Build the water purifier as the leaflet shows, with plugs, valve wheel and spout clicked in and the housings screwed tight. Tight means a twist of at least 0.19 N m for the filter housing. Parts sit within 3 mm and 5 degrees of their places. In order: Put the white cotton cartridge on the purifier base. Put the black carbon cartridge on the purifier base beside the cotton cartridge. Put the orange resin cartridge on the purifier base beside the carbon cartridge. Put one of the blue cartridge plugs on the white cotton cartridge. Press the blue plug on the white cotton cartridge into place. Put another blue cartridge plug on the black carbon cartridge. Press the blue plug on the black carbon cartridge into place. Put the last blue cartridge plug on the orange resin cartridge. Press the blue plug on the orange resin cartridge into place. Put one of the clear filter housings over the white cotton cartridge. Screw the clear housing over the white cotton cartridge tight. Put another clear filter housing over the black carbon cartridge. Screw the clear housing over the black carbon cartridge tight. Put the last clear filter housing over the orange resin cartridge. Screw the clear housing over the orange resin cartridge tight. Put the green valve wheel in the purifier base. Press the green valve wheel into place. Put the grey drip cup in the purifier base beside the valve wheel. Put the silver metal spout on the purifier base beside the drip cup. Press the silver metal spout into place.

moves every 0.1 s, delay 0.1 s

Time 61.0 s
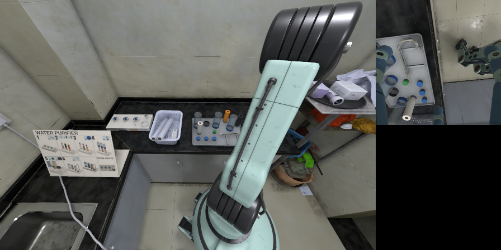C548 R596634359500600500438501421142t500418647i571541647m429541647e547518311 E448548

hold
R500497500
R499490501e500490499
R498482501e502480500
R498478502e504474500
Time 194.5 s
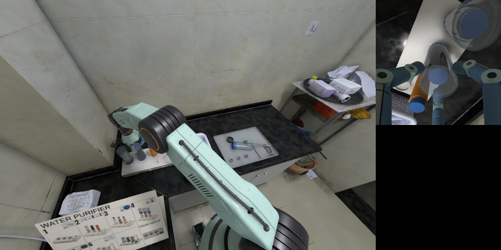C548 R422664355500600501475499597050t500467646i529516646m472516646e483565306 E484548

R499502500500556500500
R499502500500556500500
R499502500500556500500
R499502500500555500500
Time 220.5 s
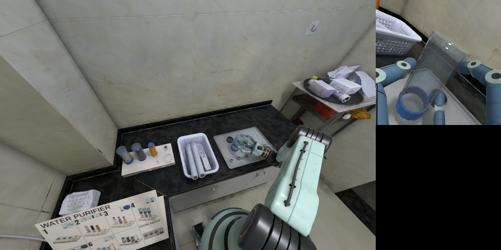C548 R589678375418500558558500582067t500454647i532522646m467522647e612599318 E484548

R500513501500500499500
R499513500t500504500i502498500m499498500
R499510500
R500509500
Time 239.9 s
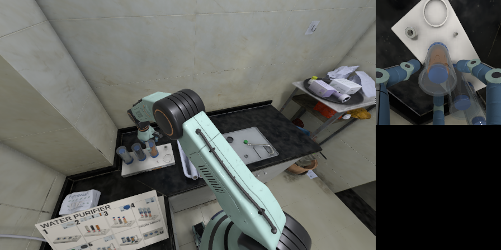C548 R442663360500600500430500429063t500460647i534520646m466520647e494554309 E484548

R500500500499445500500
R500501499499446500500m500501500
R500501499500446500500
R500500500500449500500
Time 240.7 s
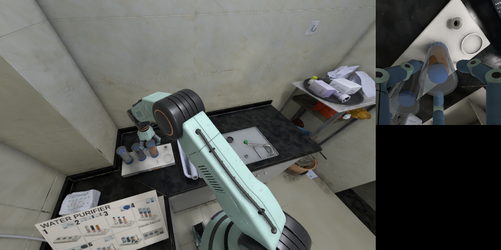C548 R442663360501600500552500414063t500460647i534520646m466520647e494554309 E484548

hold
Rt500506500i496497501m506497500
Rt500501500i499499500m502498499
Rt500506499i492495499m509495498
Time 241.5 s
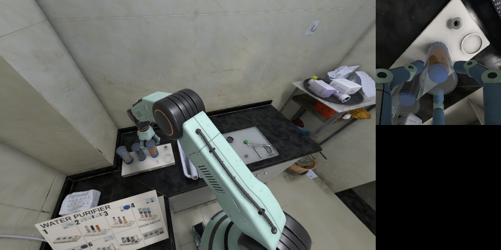C548 R442663360500600500552500414052t500465647i530517647m471517647e494554309 E484548

Rt500514495i481489492m518490492
Rt500515495i481489492m518489492
hold
Rt500514496
Rm517490493
hold
R500500500500504500500
R500500500500523500500
R500500500500543500500
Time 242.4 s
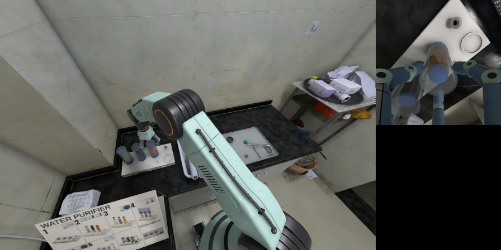C548 R442663360500600500545500411050t500466646i529517646m473516646e494554309 E484548

R500500500500552500500
R500500500500554500500
R500500500500556500500
R500500500500555500500
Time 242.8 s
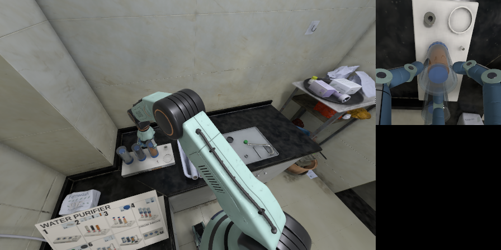C548 R442663360500600500469500405050t500466646i528516646m473516646e494554309 E484548

R501500500500554499500
R501500500500555499500
R500500499500554500500
R501500499500555500500
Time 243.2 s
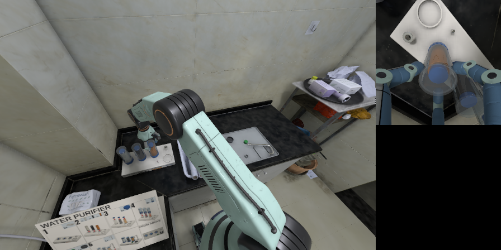C548 R442663360500600500409500458050t500466646i528517646m473516646e494554309 E484548

R501500499500556500500
R500500499500555499500
R500500499500555499500
R500499499500554500500
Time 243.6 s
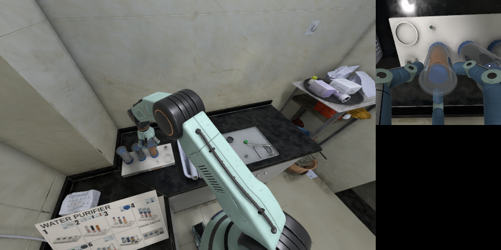C548 R442663361500600500408500539050t500466646i528517646m472516646e494554309 E484548

R500499499500555500500
R500500499500555500500m519491493
R500499498500555500500
R499499498500554500500i483488494
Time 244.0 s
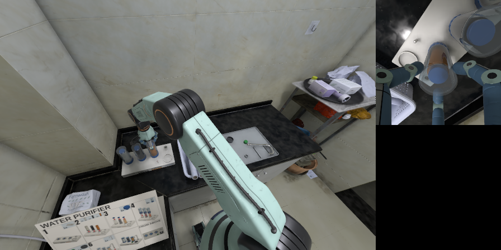C548 R442663361500600500466500594050t500467646i528517646m473516646e494554309 E484548

R499499499500555500500
R499499499500555500500
R499499499500555500500
R499499499500554499500
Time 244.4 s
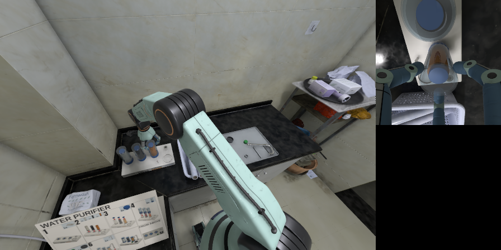C548 R442663360500600500538500593050t500467646i529517646m473517646e494554309 E484548

R499499500500555499500i481488493m517488493
R498499500501555500500
R499499500501555500500
R499499500500555500500
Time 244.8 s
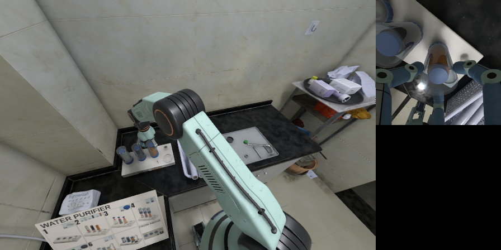C548 R442663360500600500597500525050t500467646i529517646m473516646e494554309 E484548

R499499500500554500500
R499499500500551500500
R499499500500532500500
R500499500500511500500t500510497i486491495m514492495
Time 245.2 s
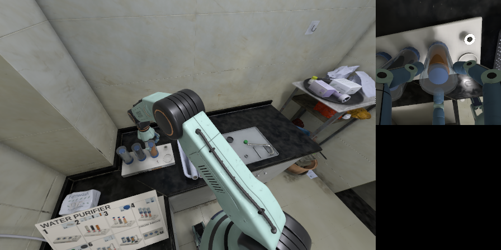C548 R442663360500600500588500452050t500467646i529517646m473516646e494554309 E484548

Rt500503499i495497499m505497499
Rt500499500i501501500m499501500
R500499500500500500500t500497500i503502500m497501500
Rt500495500i504502500m496502500
Rt500495500i504502500m494503500
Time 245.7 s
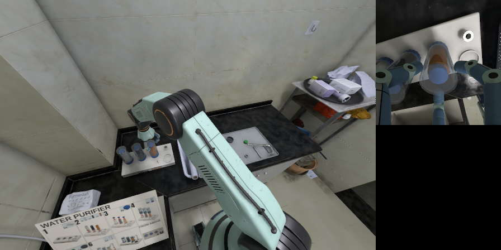C548 R442663360500600500586500448055t500464646i531518647m471518646e494554309 E484548

Rt500497500
hold
R500500500500496500500m499500500
R500500500500478500500
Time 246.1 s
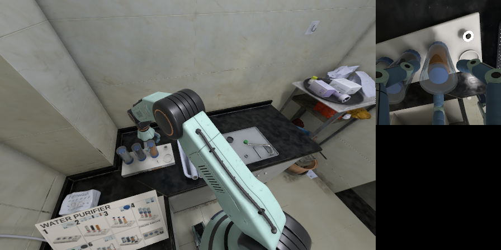C548 R442663360500600500586500449063t500460646i534520647m466520646e494554309 E484548

R500500500500457500500
R500501500500448500500
R500500500500446500500
R500500500499446500500
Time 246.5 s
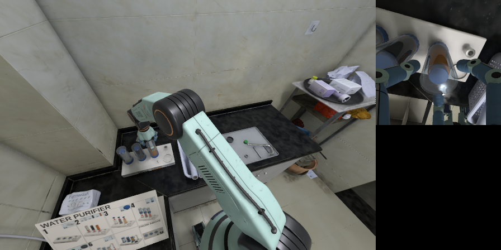C548 R442663360500600500600500509063t500460646i534520647m466520646e494554309 E484548

R500500500499447500500
R500500500500447501500
R500500500500446501500
R500500500500446500500
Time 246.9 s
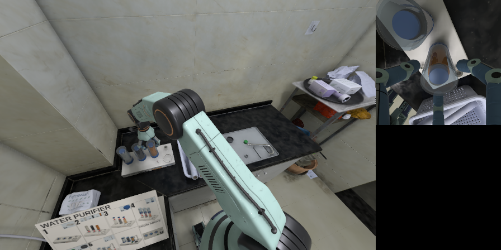C548 R442663360500600500562500578063t500460646i534520647m466520646e494554309 E484548

R500500500499446500500
R500500500499447500500
R500500501500446500500
R500500500500446500500
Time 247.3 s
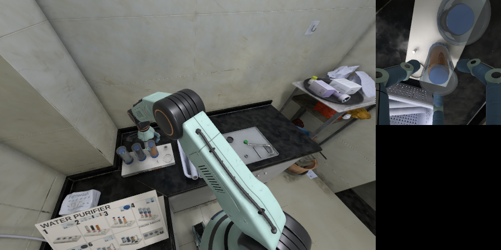C548 R442663360500600500496500600063t500460646i534520647m466520646e494554309 E484548

R500500500500445500500
R500500500500447500500
R500501499499450500500
R499501499499469500500i503498500
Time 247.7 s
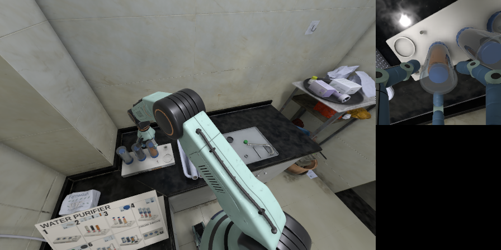C548 R442663360500600500418500558063t500460646i533521646m466520646e494554309 E484548

R499500500500489500500
hold
hold
R500500500500478500500
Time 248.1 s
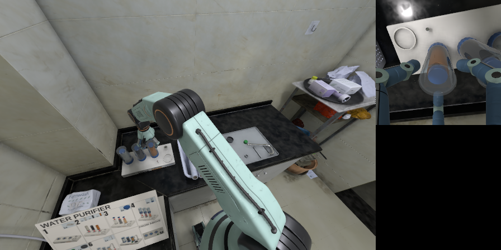C548 R442663360500600500409500542063t500460646i535519646m466520646e494554309 E484548

R500500500500459500500t500505500i495498500m505497500
R500500500500470500500t500511500i490495500m510494500
R500500500500489500500t500505500i496498500m504498500
Rt500503499i495497498m505497498
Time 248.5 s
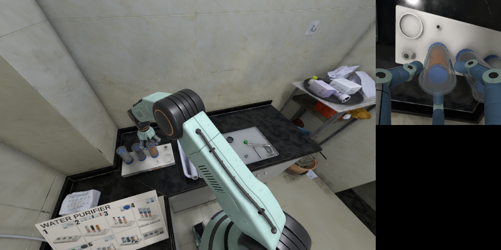C548 R442663360500600500400500502053t500466647i530517647m470517647e494554309 E484548

Rt500508497i489493496m512493495
Rt500515495i482489493m519489492
hold
Ri484491494
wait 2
R500499500500523500500
